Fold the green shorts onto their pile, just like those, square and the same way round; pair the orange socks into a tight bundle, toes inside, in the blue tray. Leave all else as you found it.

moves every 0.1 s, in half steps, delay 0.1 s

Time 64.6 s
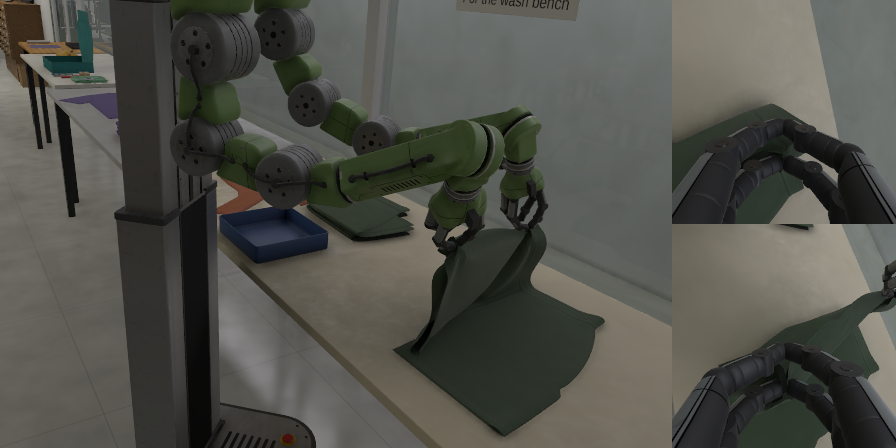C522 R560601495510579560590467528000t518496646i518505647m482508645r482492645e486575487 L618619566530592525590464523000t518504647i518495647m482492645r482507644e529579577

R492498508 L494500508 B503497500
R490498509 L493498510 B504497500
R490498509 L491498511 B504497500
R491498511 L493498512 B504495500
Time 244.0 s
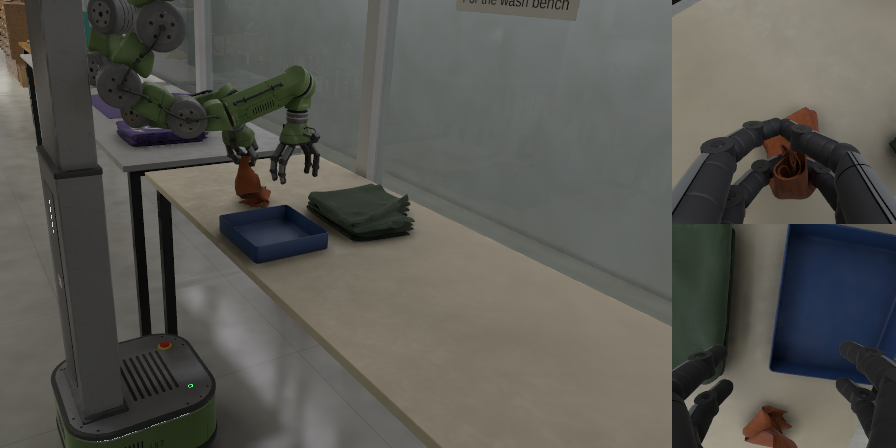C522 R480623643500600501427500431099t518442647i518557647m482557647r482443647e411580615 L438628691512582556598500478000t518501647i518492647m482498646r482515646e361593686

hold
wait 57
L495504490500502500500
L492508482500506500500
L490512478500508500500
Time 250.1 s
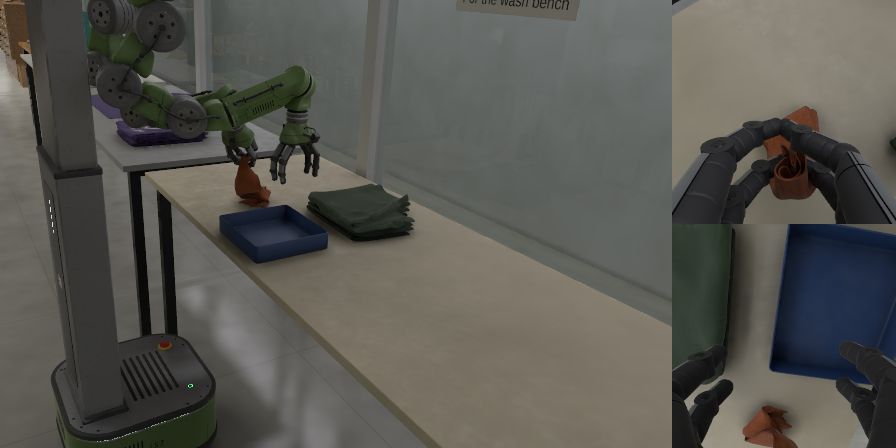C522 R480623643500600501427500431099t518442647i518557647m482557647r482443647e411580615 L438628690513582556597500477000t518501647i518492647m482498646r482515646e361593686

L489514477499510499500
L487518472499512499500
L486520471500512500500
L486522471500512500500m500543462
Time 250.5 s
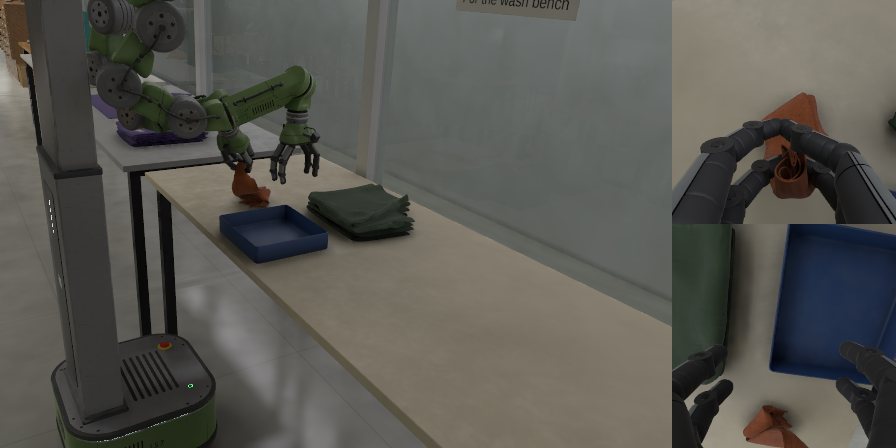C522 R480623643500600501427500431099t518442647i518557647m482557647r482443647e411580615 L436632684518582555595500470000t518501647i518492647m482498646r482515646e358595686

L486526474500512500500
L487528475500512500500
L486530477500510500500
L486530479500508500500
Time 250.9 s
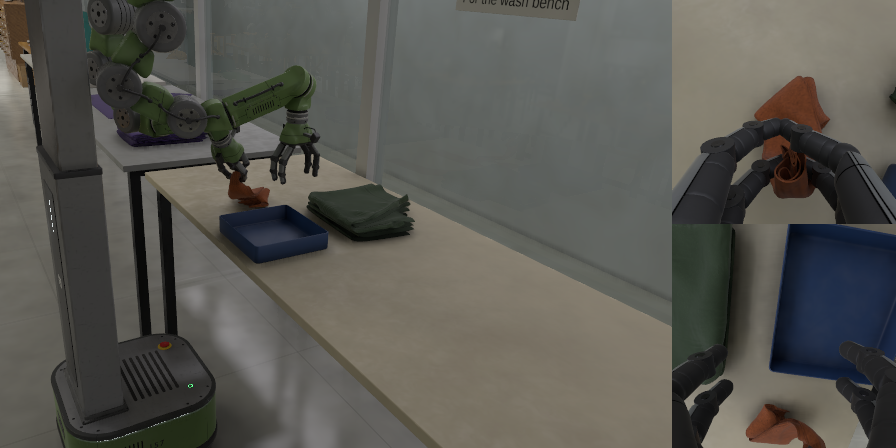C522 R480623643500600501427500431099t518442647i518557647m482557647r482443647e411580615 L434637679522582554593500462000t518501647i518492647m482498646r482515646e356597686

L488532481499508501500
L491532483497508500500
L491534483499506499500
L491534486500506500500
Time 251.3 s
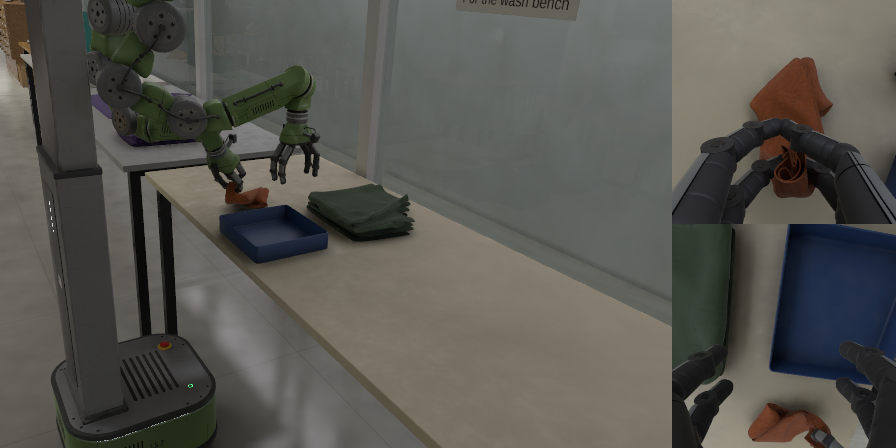C522 R480623643500600501427500431099t518442647i518557647m482557647r482443647e411580615 L432645675524582552590500457000t518501647i518492647m482498646r482515646e354600686

L491530489500506500500
L492526490
L493522493500504500500
L496514496
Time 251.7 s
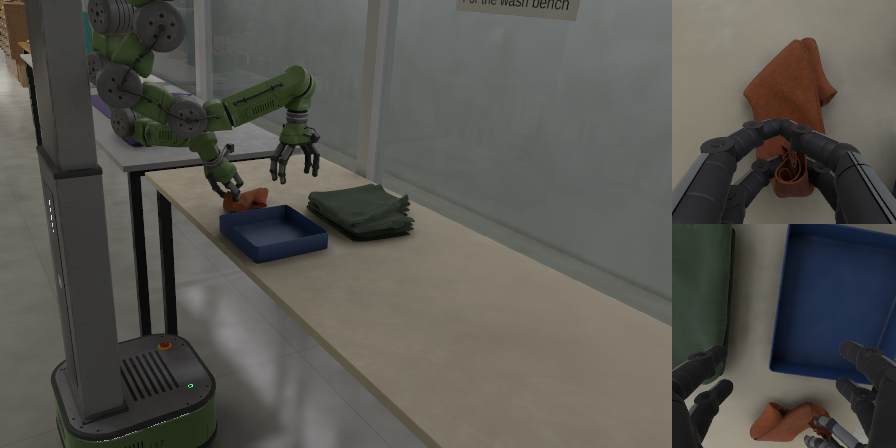C522 R480623643500600501427500431099t518442647i518557647m482557647r482443647e411580615 L431651672526582551589500455000t518501647i518492647m482498646r482515646e353602687

hold
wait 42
Lt500469476i500546462m500541465r500455468
Lt500485488i500529480m500524482r500470483
Lt500514498i500496496m500490498r500499497
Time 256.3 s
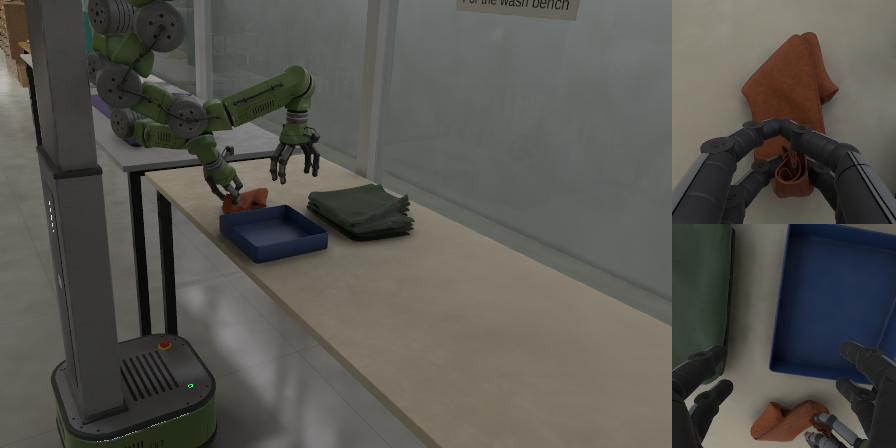C522 R480623643500600501427500431099t518442647i518557647m482557647r482443647e411580615 L431652672526582551589500454000t518501646i518492647m482498646r482515646e353602687

Lt500530500i500476499m500470501r500517500
Lt500527501i500473501m500467501r500521501
Lt500519501m500473501r500520501
Lm500490500r500508500
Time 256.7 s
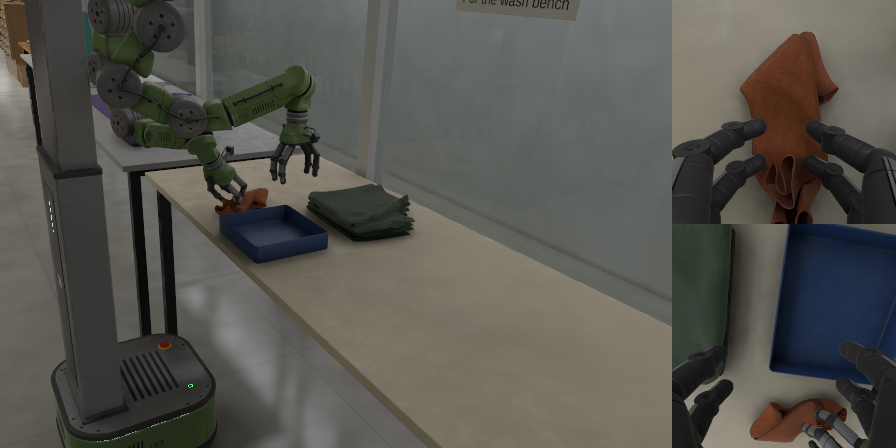C522 R480623643500600501427500431099t518442647i518557647m482557647r482443647e411580615 L431652672526582551589500454040t518529646i518473646m482471646r482530646e353602687

Lm500499500r500501500
Lm500502501
hold
hold
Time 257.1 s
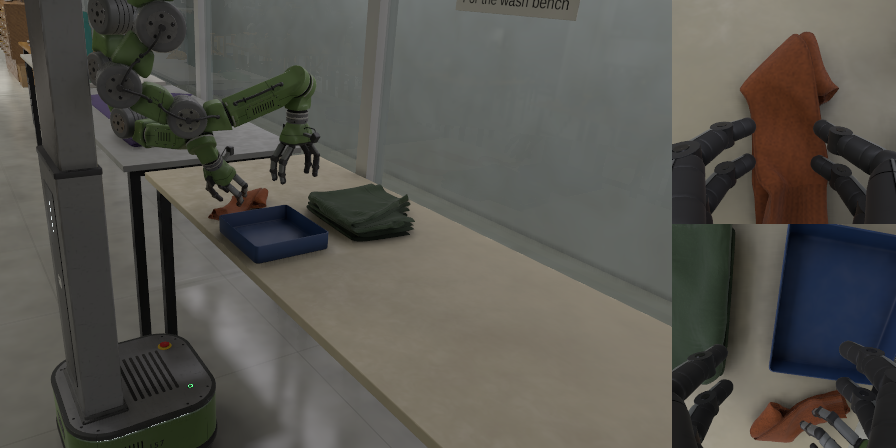C522 R480623643500600501427500431099t518442647i518557647m482557647r482443647e411580615 L431652672526582551589500454050t518533646i518467646m482466646r482534646e353602687

Lm500501500
hold
L497496500497500500500
L499488501494498500500
L499478501492498503500
L497472503489498506500
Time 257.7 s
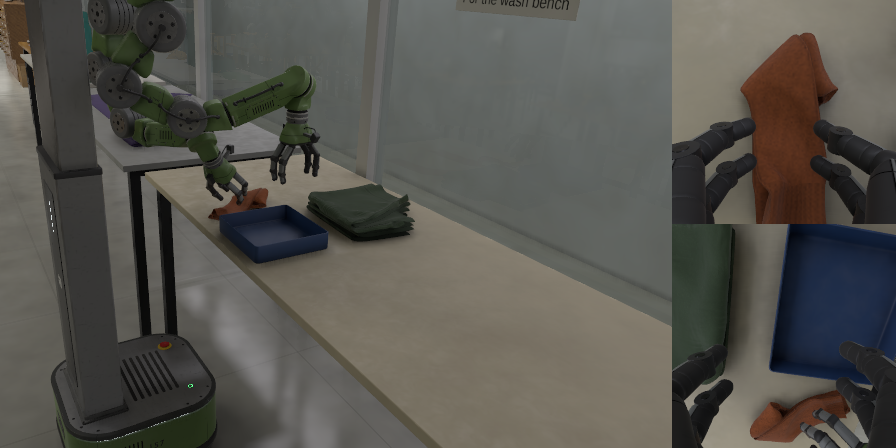C522 R480623643500600501427500431099t518442647i518557647m482557647r482443647e411580615 L431651672526583549589499454050t518533646i518467646m482467647r482533646e352602687

L496470504486498506500t500501500i500499500m500499500r500501500
L496470504485496508500
L496470504485496508500
L496470507483496509500
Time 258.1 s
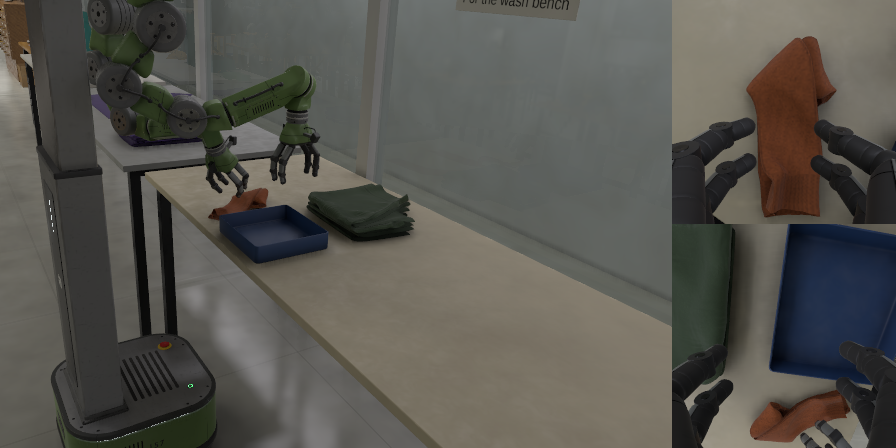C522 R480623643500600501427500431099t518442647i518557647m482557647r482443647e411580615 L430645673520589541590500456051t518534646i518466646m482466647r482534646e353600688

L495470509482494508500t500502500i500498500m500498500r500502500
L492470515483490507500
L490472523485484505500t500503500i500496500m500496500r500504500
L488474537486478504500t500503500
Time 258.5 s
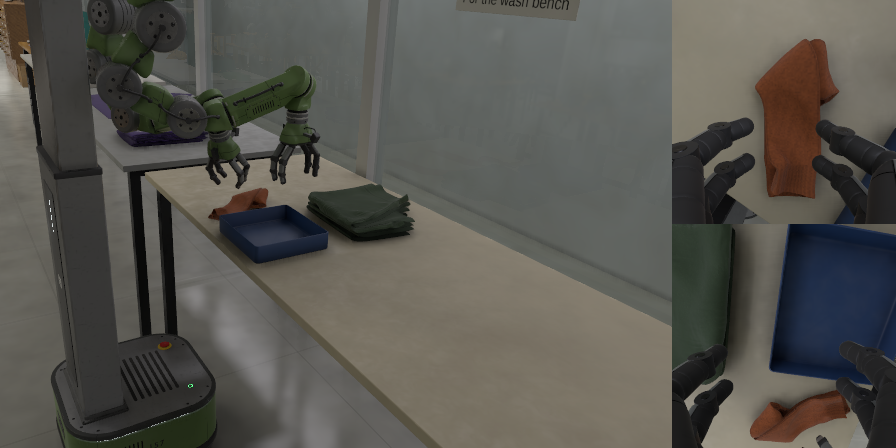C522 R480623643500600501427500431099t518442647i518557647m482557647r482443647e411580615 L429639675514594530592499461055t518535646i518465646m482465647r482535646e353598689

Rt500498500i500502500m500502500r500498500 L484476553486476504500t500503500i500496500m500497500r500503500
R494500503500496500500 L478476569486476504500t500504500i500496500m500497500r500503500
R493500507500492500500t500497500i500503500m500503500r500497500 L476476581486474504500m500497500r500503500
R487500515500488500500i500503500m500503500r500497500 L475478588486474504500t500504500i500496500m500496500r500504500
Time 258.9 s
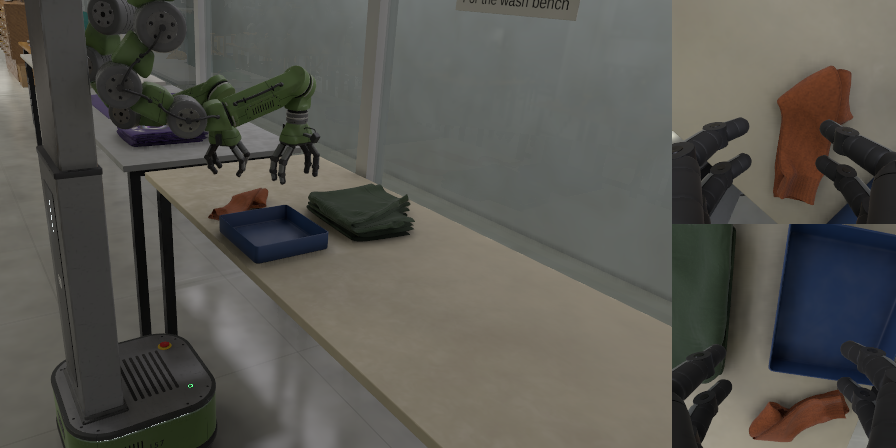C522 R480623644500600501429500430102t518441647i518559647m482559647r482441647e411580615 L425634687507598521597498478063t518540646i518461646m482461647r482539646e350596691

R481502521499488499500t500498500i500503500m500503500 L475482591486474504500
R475504528499490499500t500497500i500503500m500503500r500497500e494504500 L475486588488474505500t500504500i500496500m500495500r500505500e489480506
R471506536500490500500i500503500 L477490582490476502500m500497500r500503500
R467508543501490501500t500497500i500504500m500504500r500496500 L477492579494476500500t500504500i500496500m500496500r500504500
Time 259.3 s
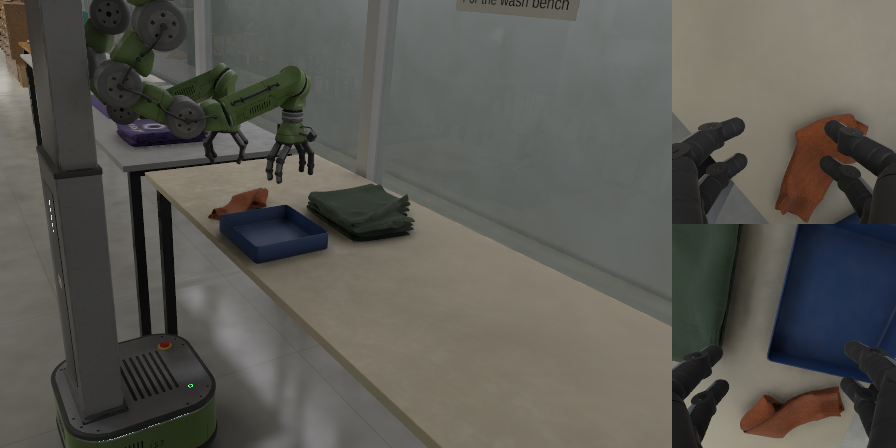C522 R476624648500600500434500425108t518438647i518562647m482562647r482438647e409581616 L421631703502599512600499495070t518543646i518457646m482458647r482542646e347593693

R461510546501490501500m500503500 L476494578497476500500
R459508552500490500500t500497500i500503500m500504500r500496500 L477492576497476500500t500503500i500496500m500496500r500504500
R456510555500490500500i500502500 L480494576497476500500
R453512558501490499500t500497500i500503500m500503500r500497500 L480494576497478500500t500503500i500497500m500497500r500503500
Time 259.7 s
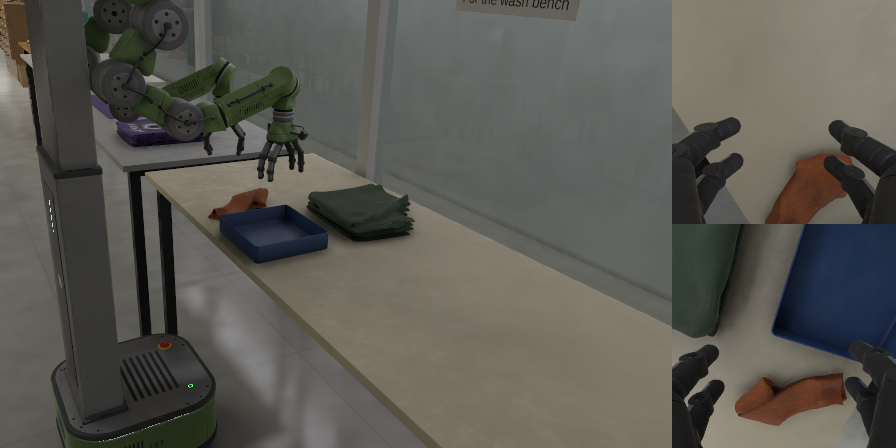C522 R468626659500600500441500420117t518434647i518566647m482567647r482433647e407582616 L416629722500600506599499514078t518547646i518453646m482453647r482547646e347591694

R452512559503490500500 L480494573499478499500
R451512561501490501500t500497500i500503500m500503500r500497500 L480494570499480499500t500503500i500497500m500497500r500503500
R452510559501490501500t500497500 L482496567497480500500
R452510559500492500500t500497500i500503500m500502500r500498500 L484496566497480500500t500502500i500497500m500497500r500503500
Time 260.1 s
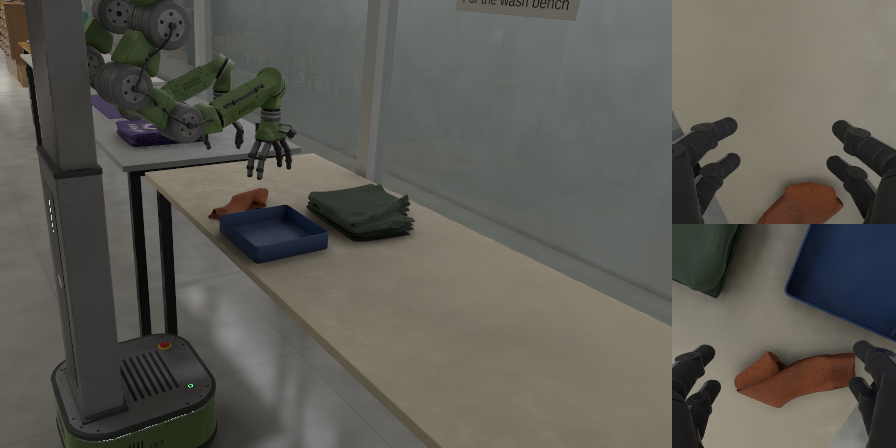C522 R458629672500600500446500416124t518430647i518570647m482570647r482430647e406585618 L412628738500600504596499530084t518550646i518450646m482450647r482550646e350590696

R455510556500492500500t500498500m500502500r500498500 L482498562499482499500
R457510553501492501500t500498500i500502500m500502500r500498500 L483498558499484499500t500502500i500497500m500497500r500503500
R459510549501494501500t500498500i500502500m500502500r500498500 L484496553499486499500
R463510544501494501500 L487498547499486499500t500502500
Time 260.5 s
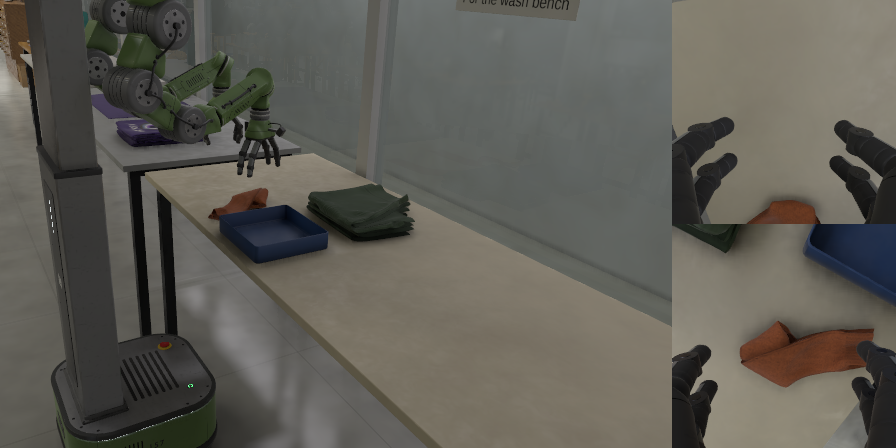C522 R449631684500600500452500413127t518427647i518573647m482573647r482427647e407586622 L409628751500600501591500542089t518552646i518447646m482447647r482553646e354589701

R469506537 L489498539500488500500
R481502521503498500500 L494498522500494500500
R493500505 Lm500499500
hold
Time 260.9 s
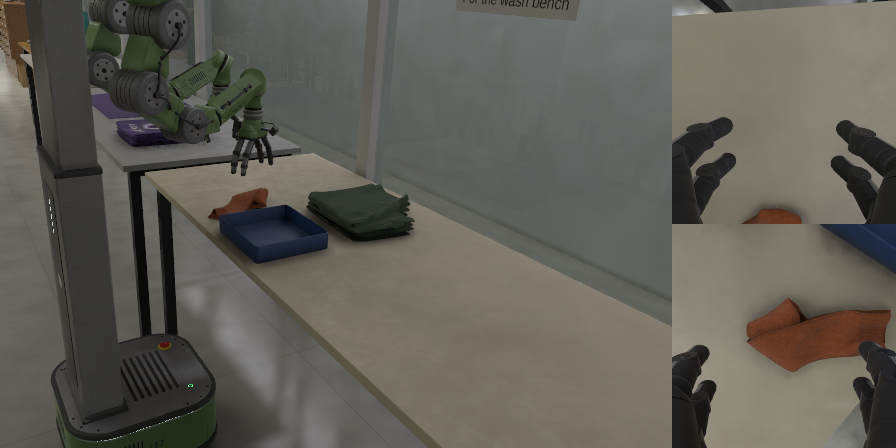C522 R444633691500600500454500411127t518426646i518574646m482574647r482426647e407587625 L407628758500600500588500548091t518554646i518447646m482447647r482553646e356589705

hold
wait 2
L500498497
R500498497
hold
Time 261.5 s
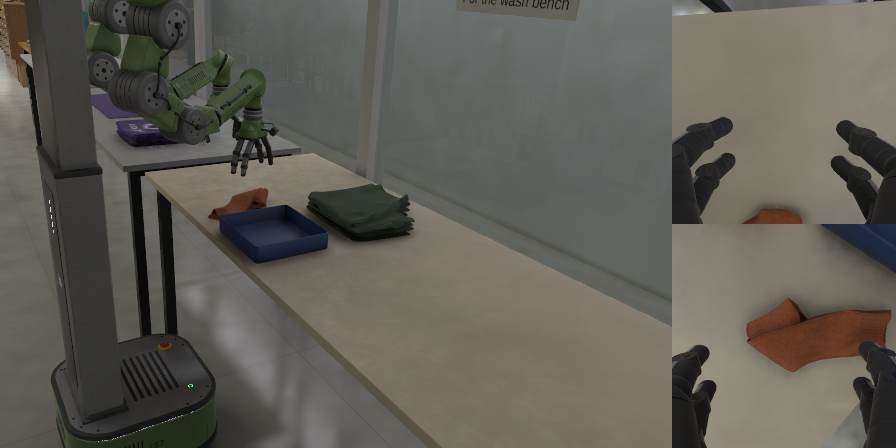C522 R444633691500600501454500411127t518426646i518574646m482574647r482426647e407588625 L407628757500600500588500547091t518554646i518447646m482446647r482553646e356589705

L500500497
hold
hold
R499508499 L499498499
R499520499
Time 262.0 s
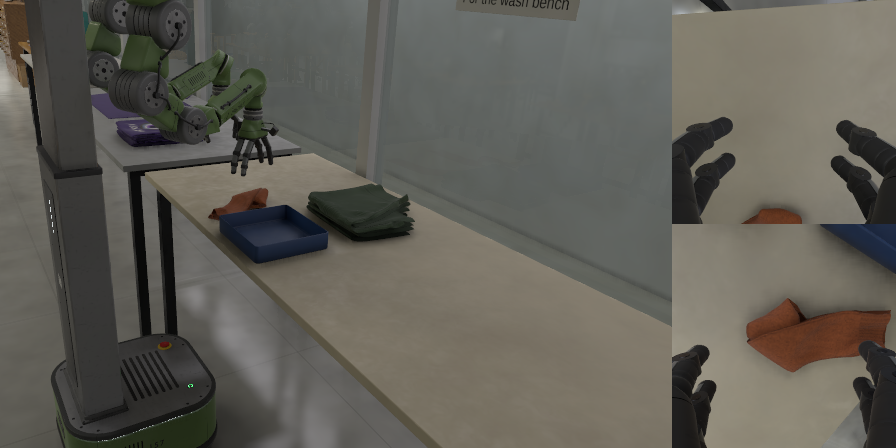C522 R444633691500600501454501411127t518426646i518574646m482574647r482426647e407588625 L407628757500600500588500547091t518554646i518447646m482446647r482553646e356589705

R499532499
R497540497
R498544496
R497546497
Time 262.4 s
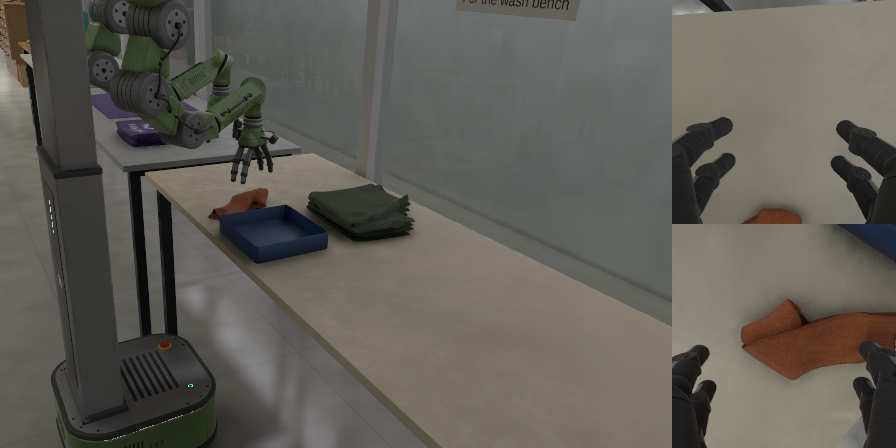C522 R444640690500600500454500411127t518426646i518574646m482574647r482426647e406590624 L407628757500600500588500547091t518554646i518447646m482446647r482553646e356589705

R497546497
R497546497
R497546497
R497542497
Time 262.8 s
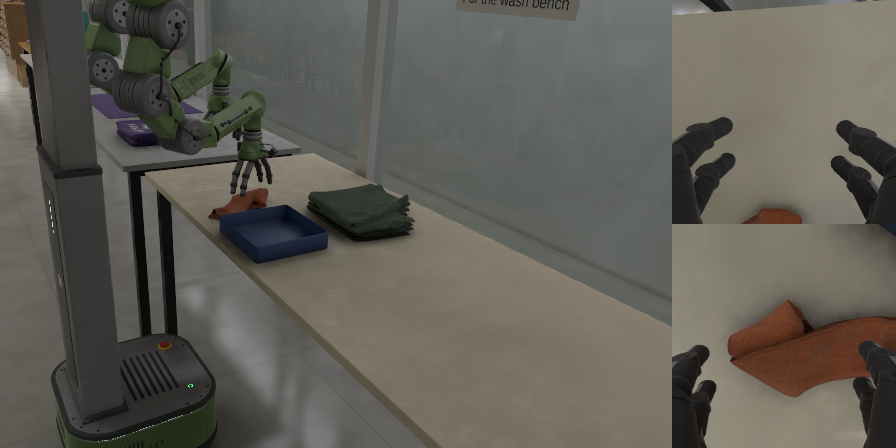C522 R443650690500600500454500411127t518426646i518574646m482574647r482426647e406594623 L407628757500600500588500547091t518554646i518447646m482446647r482553646e356589705

R498538496
R498532496
R498528496
R497522497
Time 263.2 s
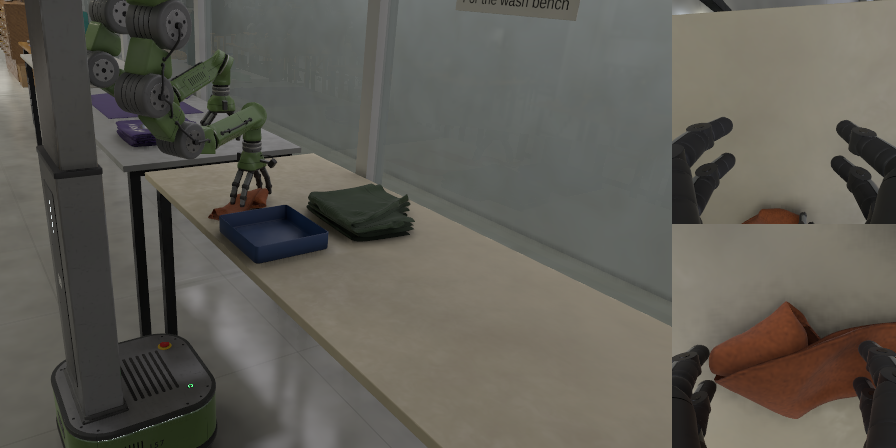C522 R443658690500600500454500411127t518426646i518574646m482574647r482426647e405597623 L407628757500600500588500547091t518554646i518447646m482446647r482553646e356589705

R497514497
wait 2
R500500497t500501500i500499500
Rt500507500i500494500m500494500r500506500
R500502497t500512500i500488500m500488500r500512500
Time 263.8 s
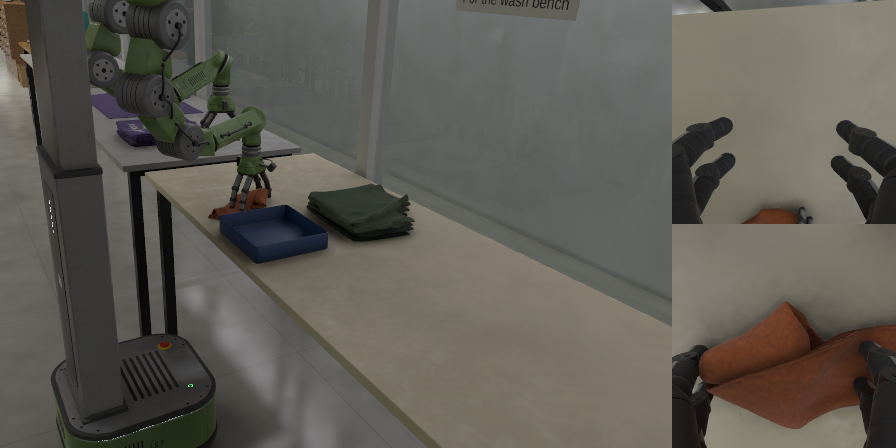C522 R443661690500600500454500411127t518426647i518574646m482574647r482426647e405598622 L407628757500600500588500547091t518554646i518447646m482446647r482553646e356589705

Rt500511500i500488500m500488500r500511500
Rt500509500i500488500m500488500r500510499
Rt500506500i500487500m500488500r500511499
Rt500505500i500487500m500487500r500511500
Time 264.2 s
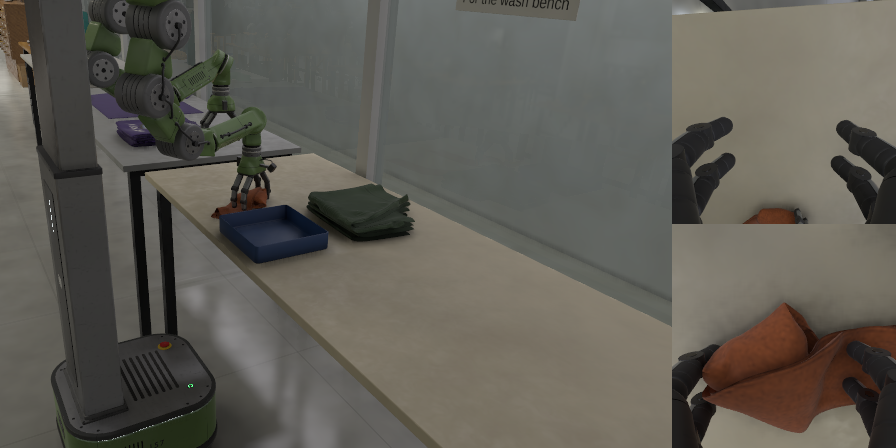C522 R443661690500600500453500411107t518440647i518562646m482562646r482439647e405598622 L407628757500600500588500547091t518554646i518447646m482446647r482553646e356589705

Rt500505500i500487500m500487500r500512500
Rt500506500i500486501m500487501r500513501
Rt500507500i500486501m500487501r500512500
Rt500508500i500487501m500487501r500511500
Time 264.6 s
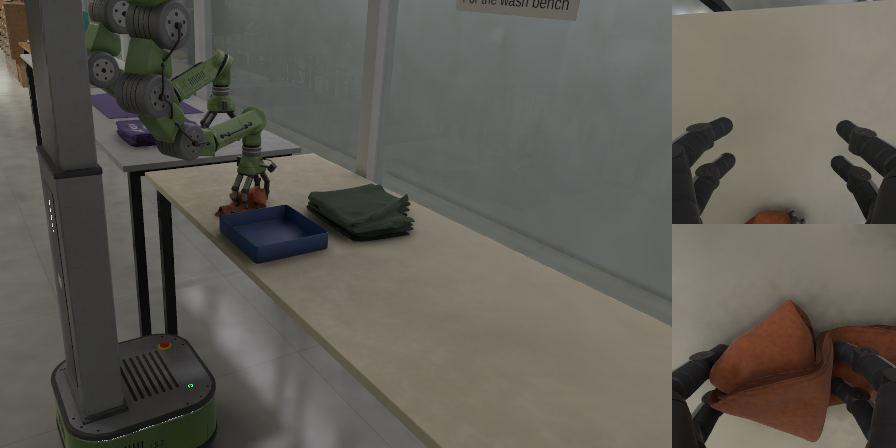C522 R443661690500600500453500411089t518446647i518550646m482551646r482451647e405598622 L407628757500600500588500547091t518554646i518447646m482446647r482553646e356589705

Rt500508500i500495500m500490500r500505500
Rt500508500i500495500m500495500r500504500
Rt500509500i500496500m500496500
Rt500500499m500496500r500504500
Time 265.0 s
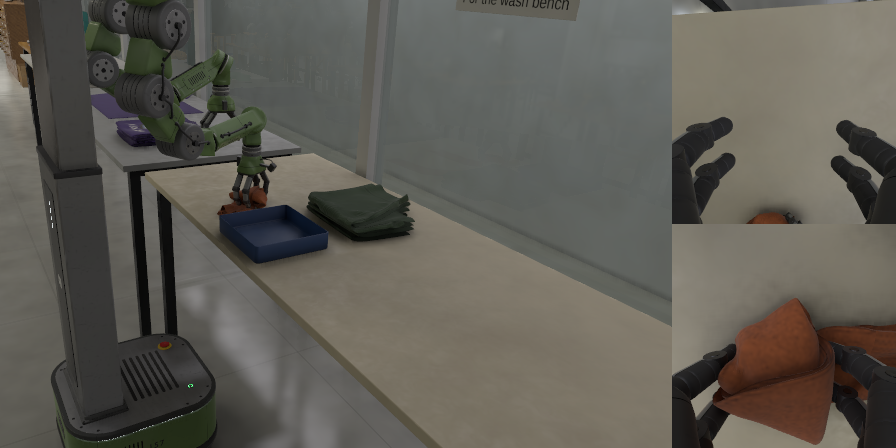C522 R443661690500600500453500411068t518456647i518540647m482539647r482462647e405598622 L407628757500600500588500547091t518554646i518447646m482446647r482553646e356589705

R499502499t500506499i500485498m500484498r500515498
Rt500513498i500476495m500475495r500524494
Rt500518497i500473493m500473493r500526492
Rt500512498i500484496m500483496r500516496
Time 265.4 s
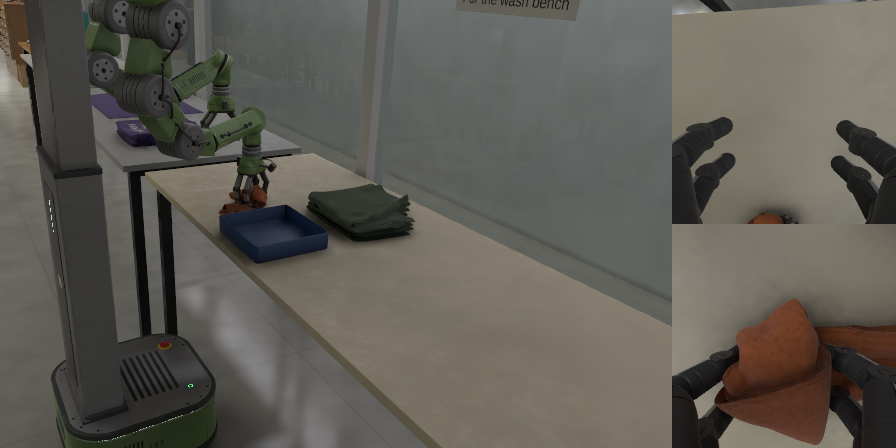C522 R443661690500600500454500411047t518465646i518527645m482526645r482476645e405598622 L407628757500600500588500547091t518554646i518447646m482446647r482553646e356589705

Rt500507499i500492500m500492499r500507500
Rt500502501i500500503m500498502r500502502
Rt500500502i500502503m500500502r500501502
hold
Ri500501501r500501501
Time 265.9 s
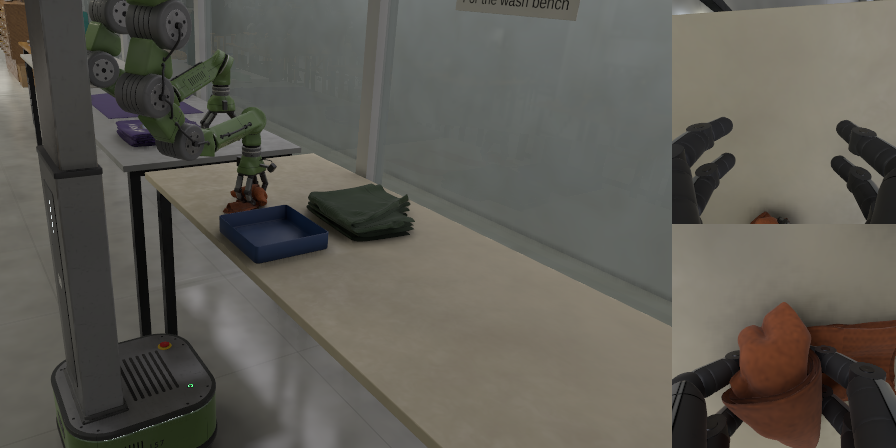C522 R443661690500600501454500411022t518477645i518514644m482515644r482486644e405598622 L407628757500600500588500548091t518554646i518447646m482446647r482553646e356589705

Ri500501501m500499501
Rt500504499i500495499m500494499r500507498
Rt500506499i500492498m500491498r500510497
R500498497i500493499m500492498r500508498
Rt500502500i500497500m500495499r500506499
Ri500499500r500505499
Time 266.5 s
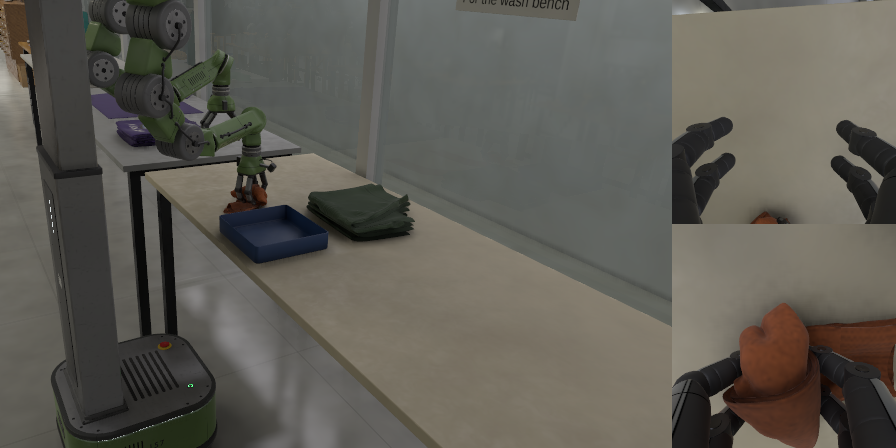C522 R443661690500600501454500411015t518481645i518512645m482514645r482487646e405598622 L407628757500600500588500547091t518554646i518447646m482446647r482553646e356589705

Ri500500501m500497499r500504499
R499500499t500500501i500501501m500497500
Rt500499500m500498500r500503499
Rt500499500r500503500
hold
Ri500501500m500498500r500503500
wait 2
R499492499r500503499
R499484499
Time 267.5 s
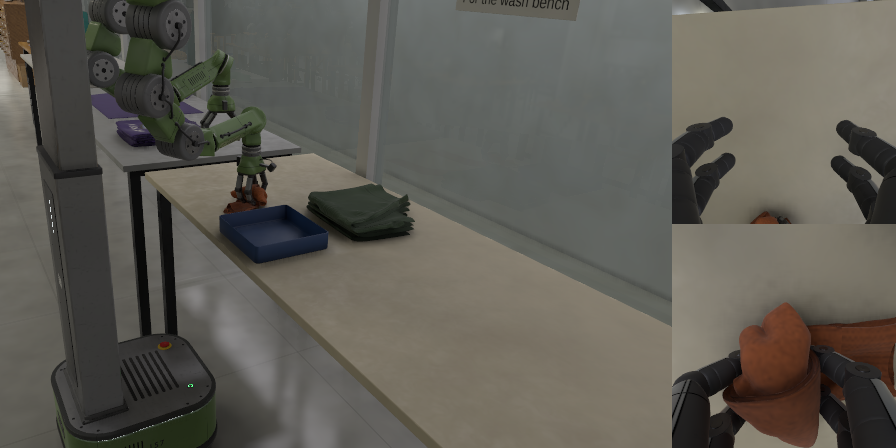C522 R443660690500600501454500411020t518479646i518514646m482514647r482486647e405598622 L407628757500600500588500547091t518554646i518447646m482446647r482553646e356589705

R501478499
R501474499
R499470499
R499470499
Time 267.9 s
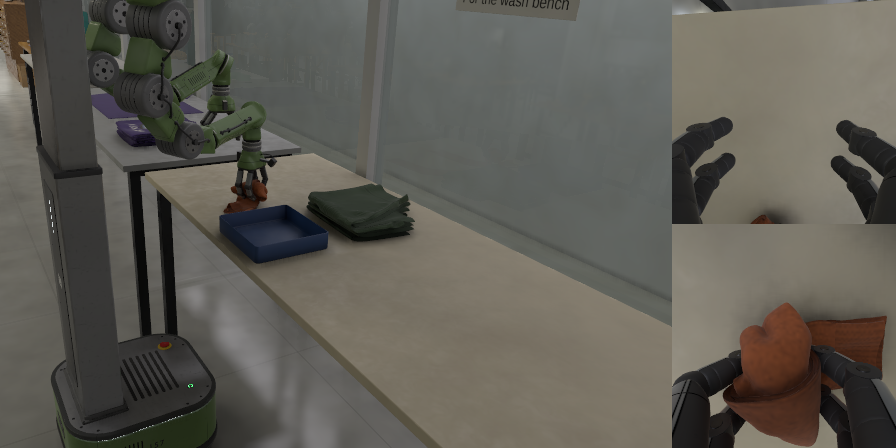C522 R443656690500600501453501411021t518479646i518515646m482515647r482486647e405597622 L407628757500600500588500547091t518554646i518447646m482446647r482553646e356589705

R500466497m500498499
R500464497
R500462497
R501460496
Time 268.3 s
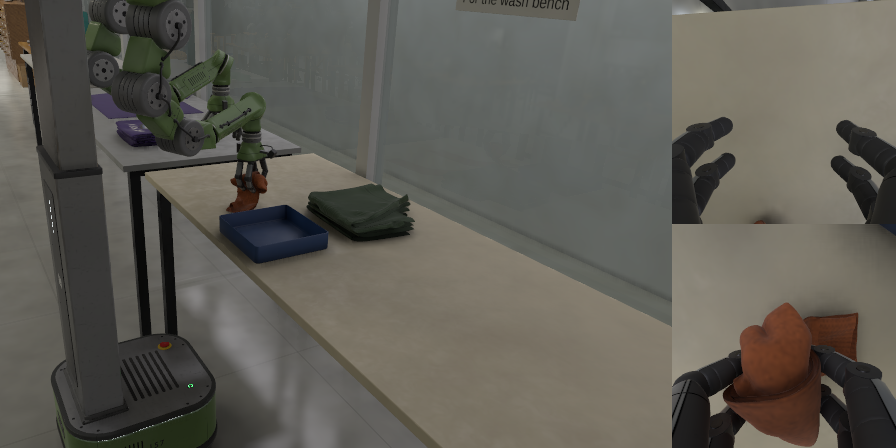C522 R443649689500600501453501411021t518479646i518515646m482515647r482486647e405595622 L407628757500600500588500547091t518554646i518447646m482446647r482553646e356589705

R504454493499504501500
R508446491499508501500 Lt500501500i500498500r500502500
R511442488499510499500 L500498497499498499500
R515440484499512499500 L500498494494498497500t500502500i500498500m500498499r500502500
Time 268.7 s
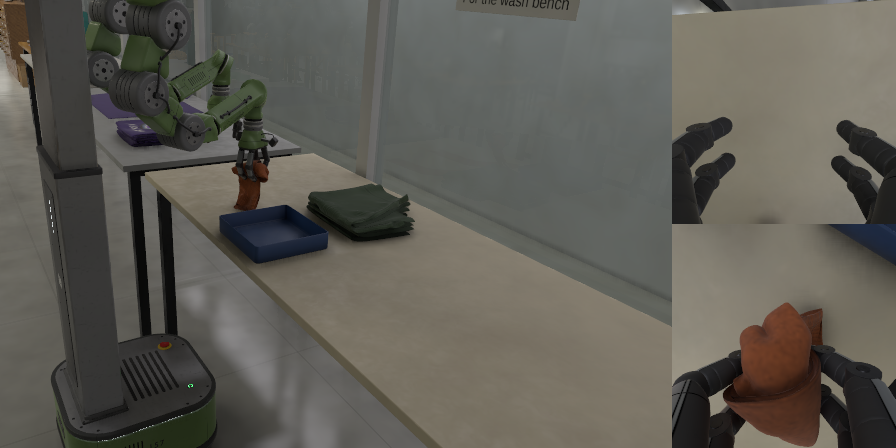C522 R444639688500600501450500413021t518479646i518515646m482515647r482486647e406592623 L407628757500600500588500548093t518554646i518446646m482446647r482554646e356589705

R519442479500510500500 L500500492493498496500m500498500
R520446475500510500500r500502499 L502500489493498493500t500502500i500498500m500498500r500502500
R520456472500510500500 L505500483491498495500m500498500
R521466468499510501500 L505500480491498495500t500502500i500498500r500502500
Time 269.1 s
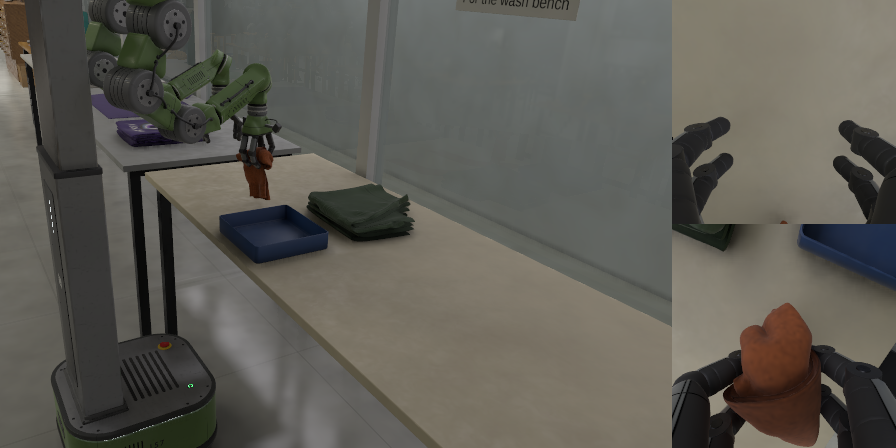C522 R448627684500600501444501417021t518479646i518515646m482515647r482486647e406586622 L408628756504600495587499549096t518556646i518444646m482444647r482556646e356589705

R525480460499512501500 L506502476491498495500m500498500
R529486453499514499500 L509502473493498496500t500502500i500498500r500502500
R535490443499514499500 L510502468493498496500m500498500
R542492433500514500500 L510502466491498495500t500502500i500498500r500502500
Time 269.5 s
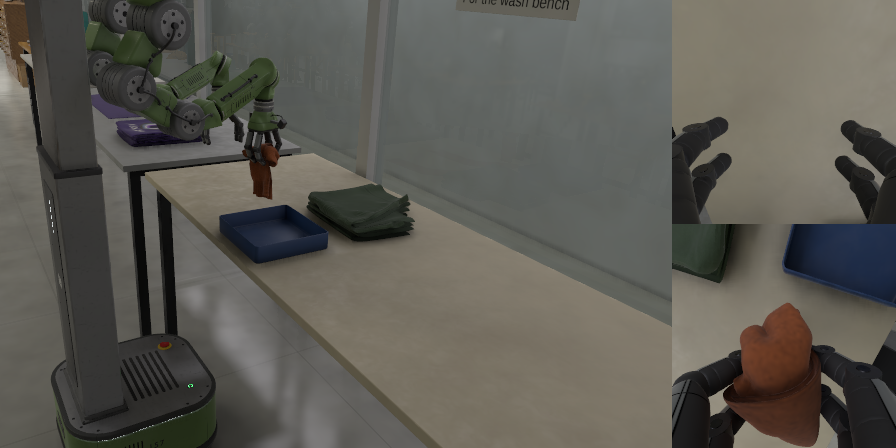C522 R454623675500600500436500423021t518479646i518515646m482515647r482486647e406583620 L410629750507599489586500550100t518558646i518442646m482442647r482558647e355589704

R546494428500512500500 L511502461493498493500i500498500m500498500r500502500
R546494428499512499500 L511502461494498495500i500498500m500498500r500502500
R545496430499512499500 L512504460493498496500t500501500m500498500
R541498434499512499500 L513504458491498495500t500502500i500498500m500498500r500502500
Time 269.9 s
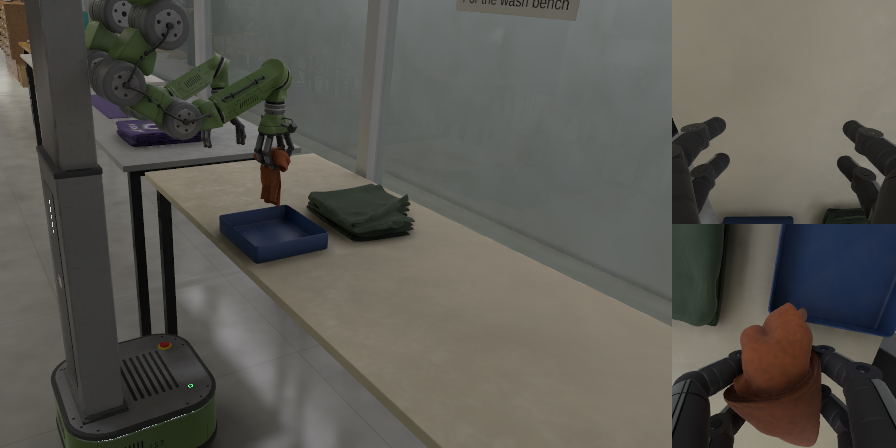C522 R464622661500600501429500429021t518479646i518515646m482515647r482486647e405582616 L413629742511598484586499552104t518560646i518440647m482440647r482560647e353591702

R538500440499512499500 L513504458491498495500
R531502447499510499500 L512502460493498496500
R518502468500506500500 L507500474
R506500487e504508501 L501500490
